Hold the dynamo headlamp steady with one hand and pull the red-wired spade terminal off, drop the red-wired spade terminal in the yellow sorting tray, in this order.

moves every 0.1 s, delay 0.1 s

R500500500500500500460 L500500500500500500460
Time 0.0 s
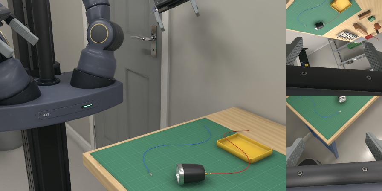C520 R433540434576565493488503401110e344476497 L528537523525565428592460496110e440476581

R505502498500500500460 L502502493500502500460
R514507495500499499460 L504505481501506499460
R525512490500498499460 L508509467502510499500
R533516487500497499463 L510512456503514498500
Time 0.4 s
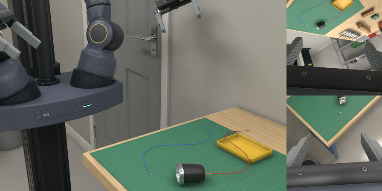C520 R437542433576564494489503401086e346475494 L529538518521566428591460490104e444475581

R537518486499497498500 L512515450503516498460
R538520486499497498500 L512516448503516498460
R538520485499497498500 L511516448502516498460
R538520485500497498500 L510516449502517498461
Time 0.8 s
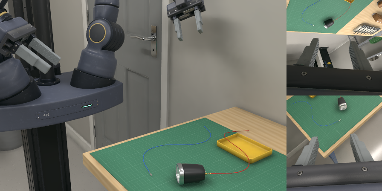C520 R452549427578563497494502400056e356473478 L534545497506569428585459468047e466472578

R537520486500497498500 L510517450502517498500
R537521487499497498500 L510517450503516497500
R537521487499497498500 L510518451503516497500
R536521488499497497500 L509518451502516498500
